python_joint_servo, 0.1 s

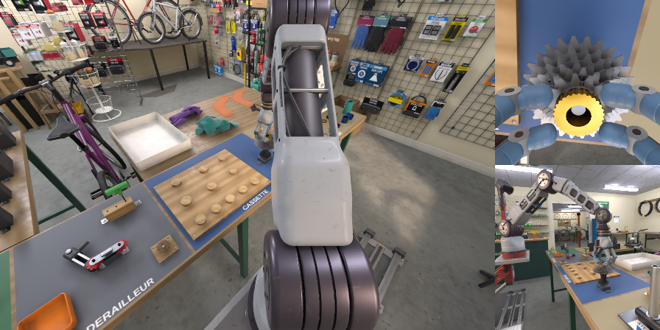R joints 44 49 81 0 51 38, 697 -460 125, 0 0 -100, 15 -99 0, 35, tips 19 -26 131, 18 25 131, -18 25 131, -18 -26 131. Torso joints 515. Base. Camera 212 132 631, 54 -52 -67, -70 -72 0
arm.servo_j([0.768, 0.848, 1.407, -0.006, 0.888, 0.658])
arm.gripper.move(0.035)
arm.move_thumb(0.019, -0.026, 0.131)
arm.move_index(0.018, 0.025, 0.131)
arm.move_middle(-0.018, 0.025, 0.131)
arm.move_ring(-0.018, -0.026, 0.131)
torso.move(0.515)
base.move(0.000, 0.000, 0.000)

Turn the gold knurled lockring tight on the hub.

arm.servo_j([0.767, 0.851, 1.402, -0.009, 0.897, 0.181])
